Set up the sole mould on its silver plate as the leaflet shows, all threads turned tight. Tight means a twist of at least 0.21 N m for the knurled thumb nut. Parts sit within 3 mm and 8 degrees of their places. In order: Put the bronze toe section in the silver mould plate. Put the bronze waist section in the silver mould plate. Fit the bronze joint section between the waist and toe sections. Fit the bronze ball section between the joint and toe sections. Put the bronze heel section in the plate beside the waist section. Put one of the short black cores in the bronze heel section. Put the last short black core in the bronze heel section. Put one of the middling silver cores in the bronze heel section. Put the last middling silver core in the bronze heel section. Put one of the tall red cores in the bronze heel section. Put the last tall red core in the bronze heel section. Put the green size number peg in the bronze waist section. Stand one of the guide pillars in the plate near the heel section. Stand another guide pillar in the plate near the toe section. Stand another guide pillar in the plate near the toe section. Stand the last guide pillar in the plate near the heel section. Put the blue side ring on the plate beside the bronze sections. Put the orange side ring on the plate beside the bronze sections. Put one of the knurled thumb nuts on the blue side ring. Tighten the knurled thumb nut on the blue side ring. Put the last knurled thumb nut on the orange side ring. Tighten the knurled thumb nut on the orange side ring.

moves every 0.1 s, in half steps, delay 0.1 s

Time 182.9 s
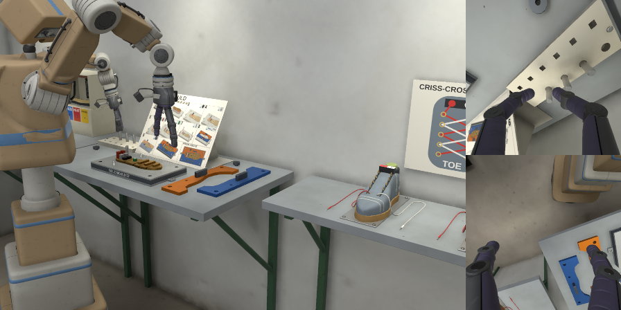C516 R451585591500600500453500588126t500426646i500574647e419495547 L369624798521598503479501598025t500521646i500479647e312543766

L475516576504476500500
L485522551504480502500
L494518526504486502500
L496508506
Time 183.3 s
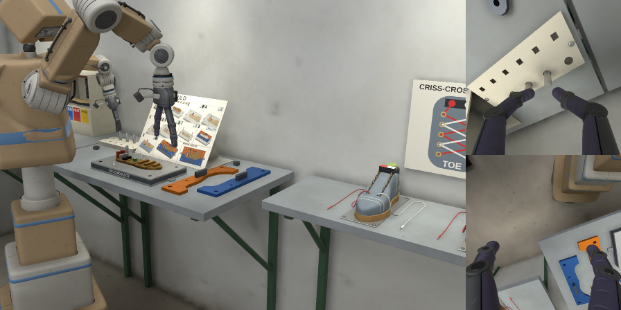C516 R451585591500600500453500588126t500426646i500574647e419495547 L364627812520598506465501594025t500521646i500479647e317544766

L498500498
hold
hold
L500496496500500500500
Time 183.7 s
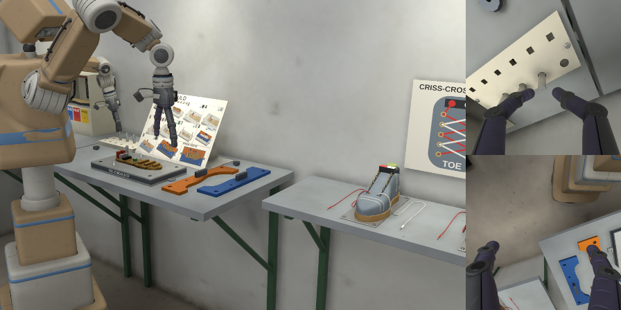C516 R451585591500600500453500588126t500426646i500574647e419495547 L364629813519598508462500593025t500521646i500479647e318545766

L500498496
L500510496
L500522498
L500526498
L500526496
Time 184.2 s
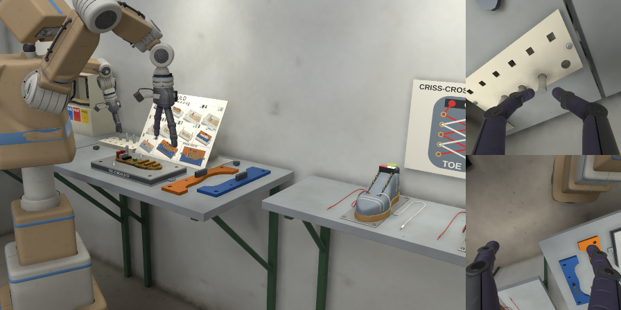C516 R451585591500600500453500588126t500426646i500574647e419495547 L364632813519598508462500593025t500521646i500479647e319547766

L500520496
L500512496
hold
hold
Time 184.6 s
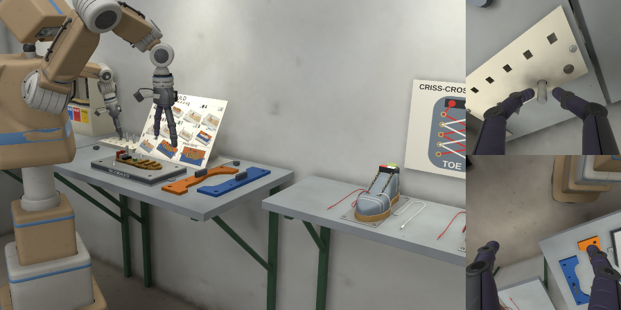C516 R451585591500600500453500588126t500426646i500574647e419495547 L364637813519598508462500593025t500521646i500479647e319549766

hold
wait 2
L500494496
hold
hold
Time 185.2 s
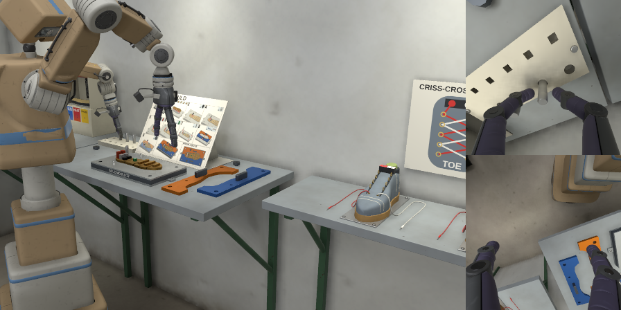C516 R451585591500600500453500588126t500426646i500574647e419495547 L364637813519598508462500593025t500521646i500479647e319549766

hold
Lt500496500i500505500
hold
Lt500496500i500505500
Lt500496500i500505500
Lt500496500i500505500
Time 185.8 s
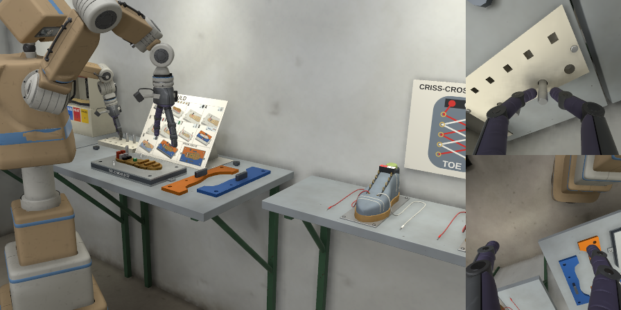C516 R451585591500600500453500588126t500426646i500574647e419495547 L364637813519598508462500593017t500517646i500484647e319549766

Lt500496500i500505500
Lt500496500i500502500
Lt500498499i500505498
Lt500495498i500510496
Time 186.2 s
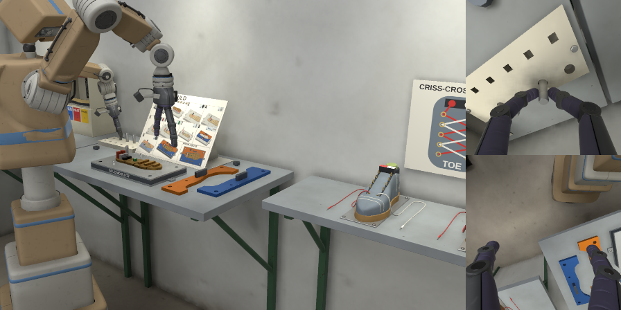C516 R451585591500600500453500588126t500426646i500574647e419495547 L364637813519598508462500593011t500514646i500486647e319549766

Lt500494497i500513494
L498488496i500511495
L498472496t500492497i500511496
L501450486500502500500
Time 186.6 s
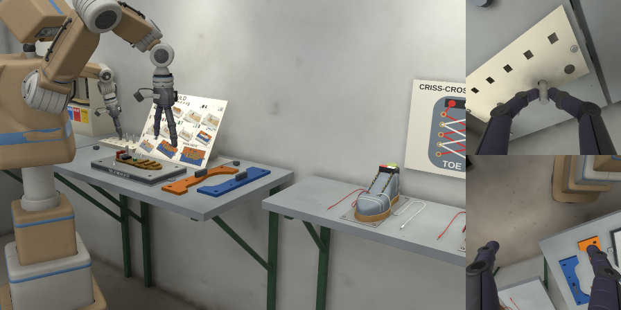C516 R451585592500600500453500588126t500426646i500574647e419495547 L364635813519598508462500593009t500514646i500488646e318548766

L508432471500504500500
L519426449500510500500
L527440424498514500500
L536454405498520500500
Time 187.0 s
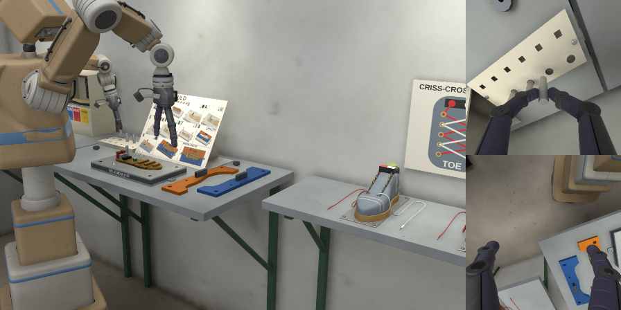C516 R451585591500600500453500588126t500426646i500574647e419495547 L367623806520598507467500594009t500513646i500488647e313542766

L537468397498522500500e492480497
L539476397500522500500
L539482393498522502500
L541486391498522500500
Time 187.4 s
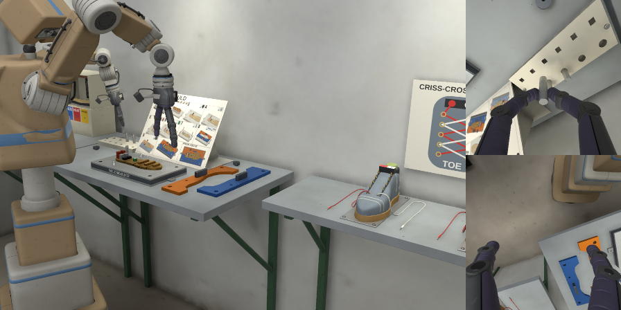C516 R451585591500600500453500588126t500426646i500574647e419496547 L375617786521598505481499598009t500513646i500488647e312539765

L539492393498522500500
L539494395498522500500
L541494393498522500500
L541496391498522500500
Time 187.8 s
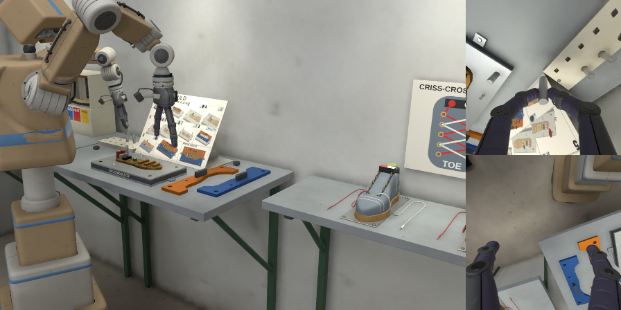C516 R451585591500600500453500588126t500426646i500574647e419496547 L383616768521598502494499600009t500513646i500488647e316538765

L539498393498522500500e561484486
L539502395498522500500
L539502395498522500500
L539504395498522500500
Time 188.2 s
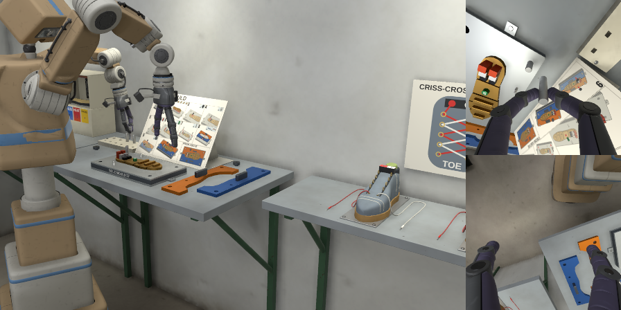C516 R451585591500600500453500588126t500426646i500574647e419495547 L393616743520598498512499599009t500513646i500487647e332535761

L537502399498522500500
L539504397498522500500
L539504399500520498500e577494455
L539508397500520498500e579496447
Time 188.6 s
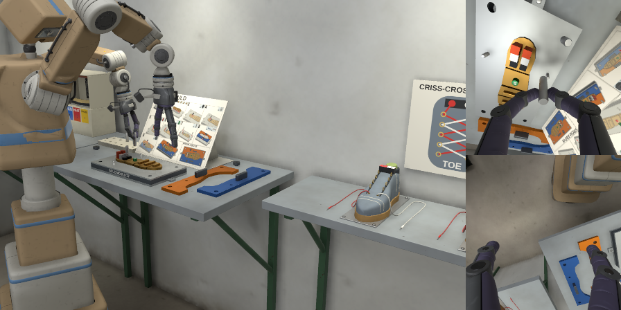C516 R451585591500600500453500588126t500426646i500574647e419495547 L401617725519598495526500597009t500513646i500487647e344535756

L537508397500522500500e574498443
L537508399498522500500
L537508401498522500500
L537510401500520498500
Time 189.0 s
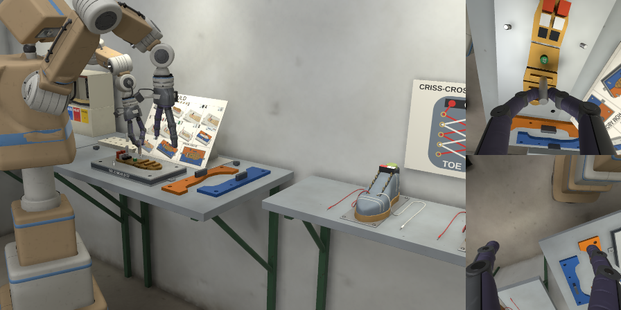C516 R451585591500600500453500588126t500426646i500574647e419496547 L411620700518598491542500591009t500513646i500487647e364535740

L537512399500520498500
L536516401500520498500
L536516405500522498500
L529518422500518498500
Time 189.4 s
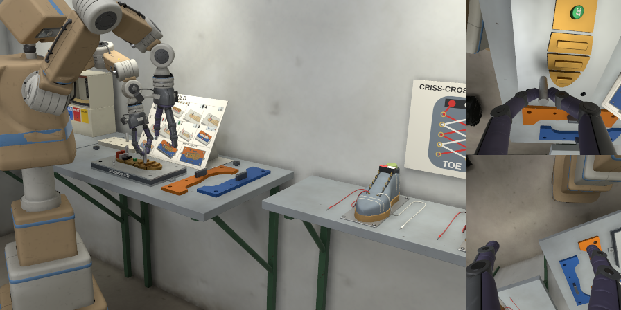C516 R451585591500600500453500588126t500426646i500574647e419496547 L419623679517598489555500584009t500513646i500487647e376538723

L518520447498512498500
L510516471
L501506490500502498500
hold
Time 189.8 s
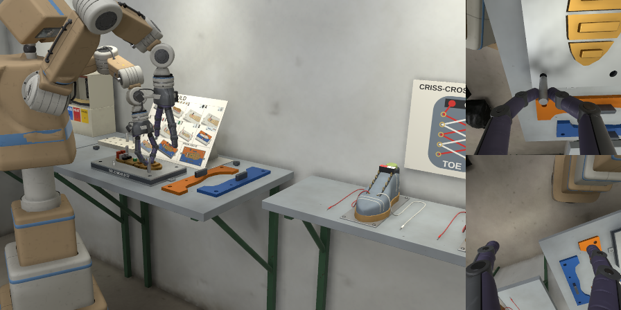C516 R451585591500600500453500588126t500426646i500574647e419495547 L424627669516598487561501579009t500513646i500487647e379541716

hold
hold
hold
L498498502
L496498506
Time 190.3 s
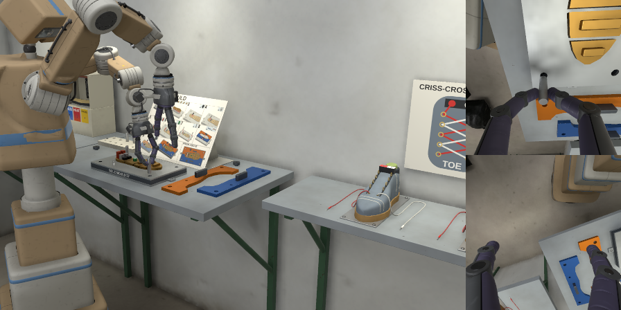C516 R451585591500600500453500588126t500426646i500574647e419496547 L424627669516598487561500579009t500513646i500487647e379541716

hold
hold
L496498500
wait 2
L498500500498500500500
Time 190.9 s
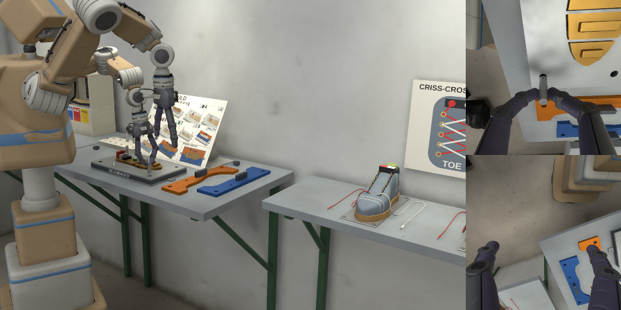C516 R451585591500600500453500588126t500426646i500574647e419496547 L424628670516598487561500579009t500513646i500487647e379541717

L500504500
L498508500498500500500e502502496
L498510500
L496508500
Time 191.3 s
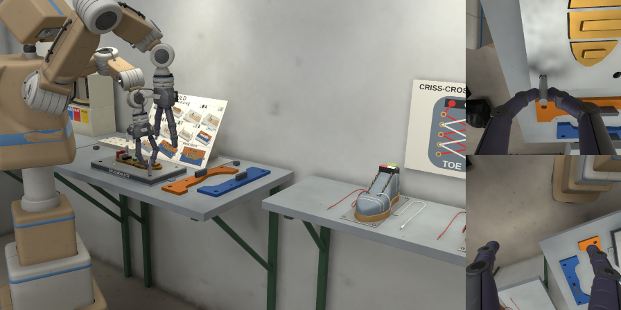C516 R451585591500600500453500588126t500426646i500574647e419495547 L424630669516598486561501579009t500513646i500487647e379541717

L496508500
hold
hold
hold
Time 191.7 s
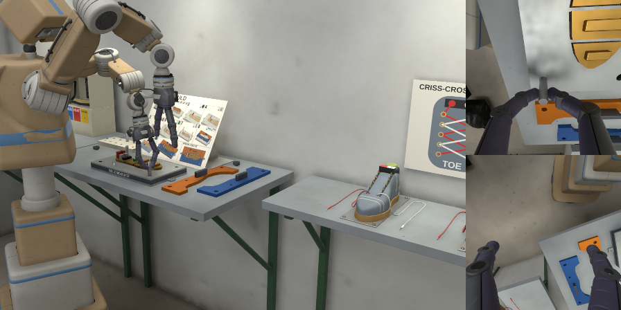C516 R451585591500600500453500588126t500426646i500574647e419495547 L424631669516598486561501579009t500513646i500487647e379542717

L496504500
L498512500
L498514500
L496512502
L496510502
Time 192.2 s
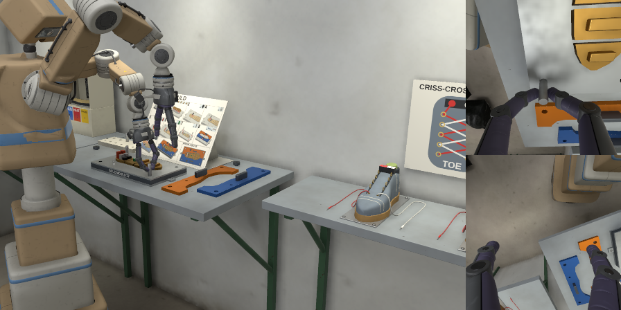C516 R451585591500600500453500588126t500426646i500574647e419495547 L424634669516598486561501579009t500513646i500487647e379544717

L496508502
hold
hold
hold
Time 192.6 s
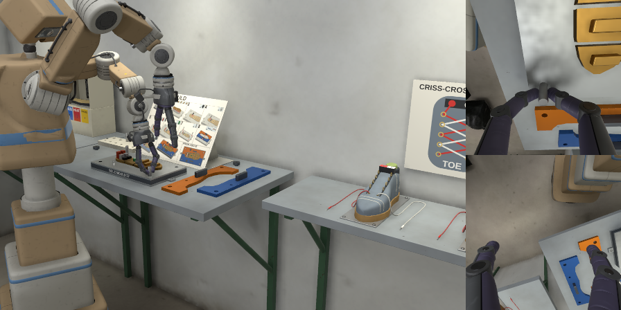C516 R451585591500600500453500588126t500426646i500574647e419495547 L424636669516598486561501579009t500513646i500487647e380545717

L498498500t500497499i500506498
Lt500499500i500501500
Lt500502500i500498500
Lt500504500i500496500
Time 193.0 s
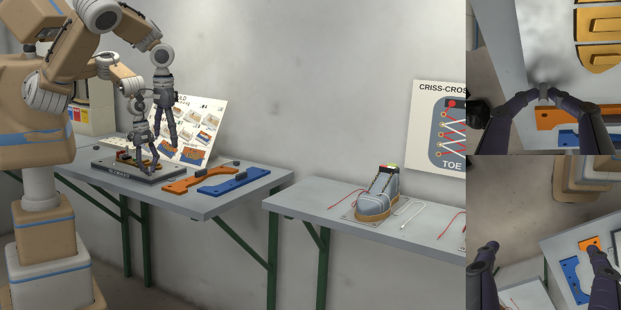C516 R451585591500600500453500588126t500426646i500574647e419495547 L424636669516598486561501579011t500514646i500486647e380545716

Lt500508500i500492500
Lt500508500i500492500
Lt500504500i500495500
hold
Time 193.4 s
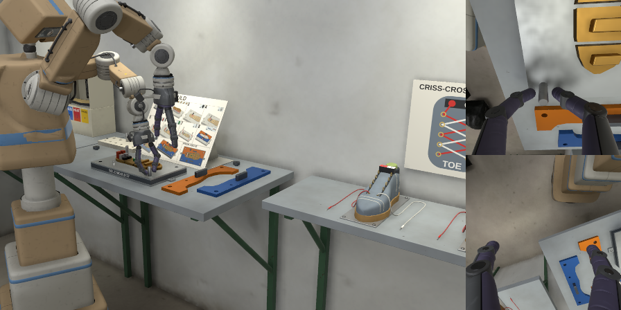C516 R451585591500600500453500588126t500426646i500574647e419495547 L424636669516598486561501579026t500522646i500480647e380545716

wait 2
L496486502
L492468505500498500500
L479456521500488500500
L459456547500476500500
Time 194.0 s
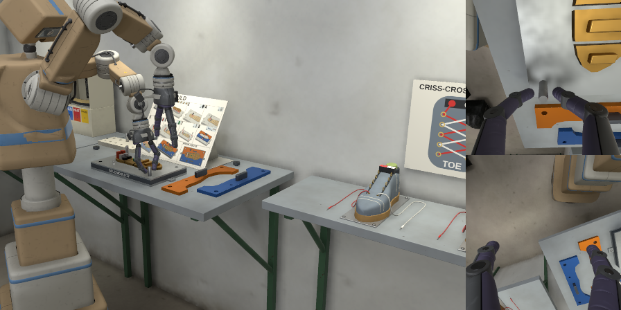C516 R451585591500600500453500588126t500426646i500574647e419495547 L423632670516598486560501580026t500522646i500479647e378542719

L445464574500470500500
L440478590500472502500
L445488600500476502500e445490584
L451494606500480502500e437490582
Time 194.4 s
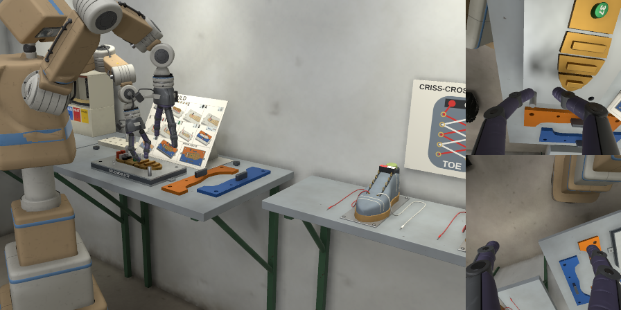C516 R451585591500600500453500588126t500426646i500574647e419495547 L413626686519598490543501590026t500522646i500479647e369539736

L455496607500486502500
L459496609500490502500
L465496609500492502500
L465496611
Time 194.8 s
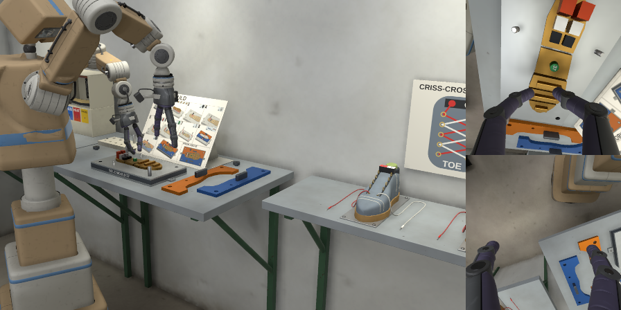C516 R451585591500600500453500588126t500426646i500574647e419496547 L405625705520598492535501594026t500522646i500479647e357538748

L467496612502496500500
L471494610
L473494608e434498530
L473496610e439498524
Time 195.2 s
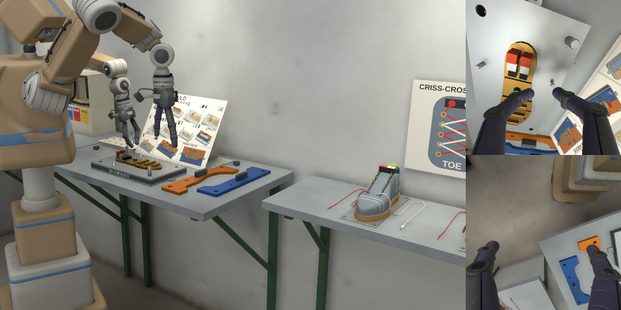C516 R451585591500600500453500588126t500426646i500574647e419496547 L398625729520598492532501595026t500522646i500479647e340540759

L471496608500498500500e447500518
L471496608502496500500
L471496608502496500500
L469496610502496500500
